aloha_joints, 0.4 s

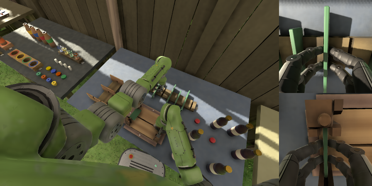R joints -32 -38 57 84 135 127 87, 329 -44 48, 1 1 -100, 19 98 1, 4, tips 18 -10 147, 18 10 146, -18 10 146, -18 -10 146. L joints -15 36 24 23 31 -100 124, 623 51 38, 0 0 -100, -21 -98 0, 5, tips 18 11 147, 18 -10 146, -18 -10 147, -18 11 147. Torso joints 763. Base. Camera 97 21 795, 49 17 -85, 32 -95 0
[-0.264, 0.630, 0.421, 0.403, 0.539, -1.750, 2.167, 0.04, 0.018, 0.011, 0.147, 0.018, -0.010, 0.146, -0.018, -0.010, 0.147, -0.018, 0.011, 0.147, -0.553, -0.672, 0.996, 1.462, 2.352, 2.223, 1.523, 0.03, 0.018, -0.010, 0.147, 0.018, 0.010, 0.146, -0.018, 0.010, 0.146, -0.018, -0.010, 0.146, 0.763, 0.000, 0.000, 0.000]

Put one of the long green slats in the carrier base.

[-0.264, 0.629, 0.423, 0.403, 0.540, -1.752, 2.167, 0.00, 0.018, -0.015, 0.133, 0.018, 0.020, 0.127, -0.018, 0.025, 0.126, -0.018, -0.023, 0.126, -0.557, -0.674, 0.994, 1.464, 2.350, 2.219, 1.528, 0.11, 0.018, -0.016, 0.146, 0.018, 0.017, 0.146, -0.018, 0.016, 0.146, -0.018, -0.016, 0.146, 0.763, 0.000, 0.000, 0.000]
